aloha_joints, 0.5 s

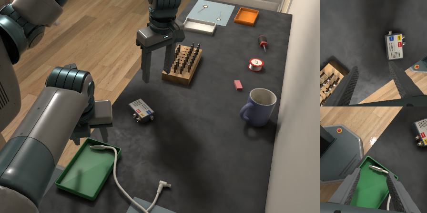R joints 103 18 -90 123 -72 68 -16, 385 69 81, -16 28 -95, 87 49 0, 60. L joints -34 129 39 122 118 -79 19, 458 341 122, -9 5 -99, -53 -85 0, 69. Torso joints 530. Camera 716 -314 670, -25 67 -70, 93 37 2
[-0.593, 2.245, 0.682, 2.123, 2.068, -1.371, 0.329, 0.54, 1.797, 0.310, -1.568, 2.143, -1.264, 1.194, -0.271, 0.47, 0.530]

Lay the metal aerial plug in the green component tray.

[-0.593, 2.246, 0.683, 2.122, 2.069, -1.371, 0.329, 0.54, 1.851, 0.285, -1.526, 2.109, -1.188, 1.216, -0.273, 0.47, 0.529]
